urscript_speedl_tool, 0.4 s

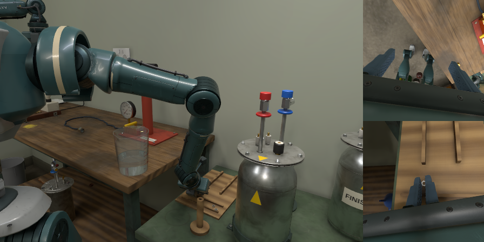R 74 547 837, 29 73 61, 91 -1 -42, 9. L -549 56 982, 0 100 0, 99 0 11, 110. Base. Camera 1231, 0 29 96, 100 0 0

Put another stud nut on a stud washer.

speedl(in_tool([0.058, 0.013, -0.059, -0.15, -0.01, 0.18]), a=5) # right
rq_move(255) # right
speedl(in_tool([0.000, 0.000, 0.000, 0.00, 0.00, 0.00]), a=5) # left
rq_move(0) # left
set_base([0.000, 0.000, 0.000])
